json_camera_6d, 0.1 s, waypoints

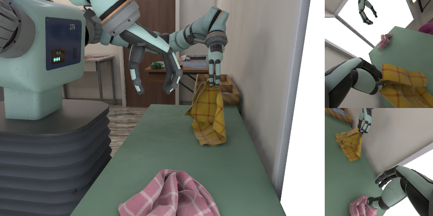R -16 -38 447, 1 96 29, 96 -9 25, 35, tips 13 16 104, 18 63 105, 3 63 105. L 148 -74 727, 1 96 29, 7 -29 95, 0, tips 13 -36 103, 18 -48 104, 3 -49 104. Base. Camera 297, -1 -96 -29
{"right": {"position": [-0.016, -0.038, 0.447], "rotation": [-0.269, -0.279, 0.922, 0.963, -0.090, 0.254], "gripper": 0.035, "thumb": [0.013, 0.016, 0.104], "index": [0.018, 0.063, 0.105], "middle": [0.003, 0.063, 0.105]}, "left": {"position": [0.148, -0.074, 0.727], "rotation": [-0.998, -0.006, 0.067, 0.066, -0.295, 0.953], "gripper": 0.000, "thumb": [0.013, -0.036, 0.103], "index": [0.018, -0.048, 0.104], "middle": [0.003, -0.049, 0.104]}, "base": [0.000, 0.000, 0.000]}

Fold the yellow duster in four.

{"right": {"position": [-0.016, -0.038, 0.447], "rotation": [-0.269, -0.279, 0.922, 0.963, -0.090, 0.254], "gripper": 0.035, "thumb": [0.013, 0.015, 0.104], "index": [0.018, 0.063, 0.105], "middle": [0.004, 0.062, 0.105]}, "left": {"position": [0.180, -0.059, 0.725], "rotation": [-0.997, -0.010, 0.078, 0.077, -0.293, 0.953], "gripper": 0.000, "thumb": [0.013, -0.041, 0.101], "index": [0.017, -0.043, 0.102], "middle": [0.003, -0.047, 0.103]}, "base": [0.000, 0.000, 0.000]}
